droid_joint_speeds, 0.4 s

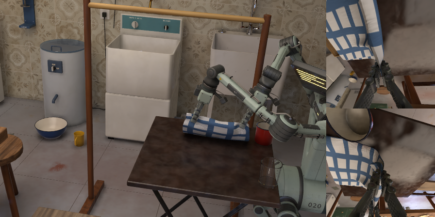R joints 143 -15 -108 74 -50 69 -99, 466 249 892, 35 13 -93, 0 99 14, 4. L joints 110 42 -83 71 97 -96 33, 675 255 895, 28 -14 -95, 0 99 -15, 4. Torso joints 134. Camera 584 1843 1664, 13 -90 -42, -98 -17 6

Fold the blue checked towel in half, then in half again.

[-0.09, -0.15, 0.02, -0.19, 0.00, -0.15, 0.05, 0.95, 0.04, 0.02, -0.09, -0.15, -0.11, -0.14, -0.24, 0.95, 0.001]
